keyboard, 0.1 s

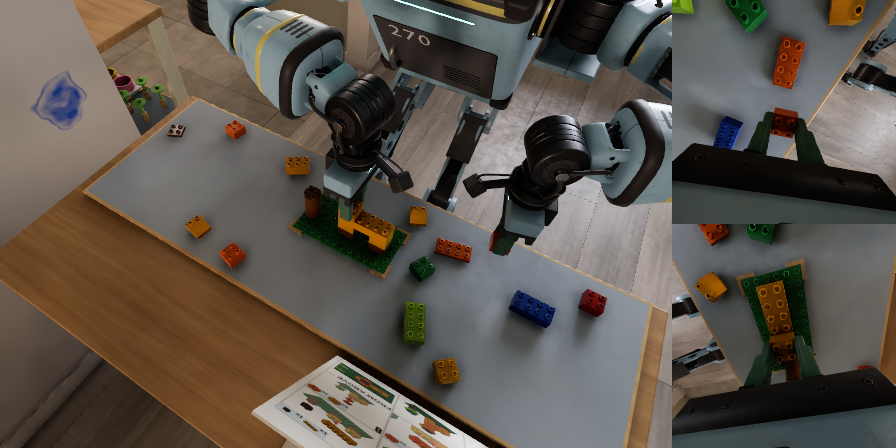R 32 567 430, -1 100 0, -52 0 -85, 30. L 288 595 380, 0 100 -1, 30 1 95, 30. Base. Camera 660, 1 82 57, 100 -1 0

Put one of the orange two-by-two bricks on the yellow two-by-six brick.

R> x30 L> x30
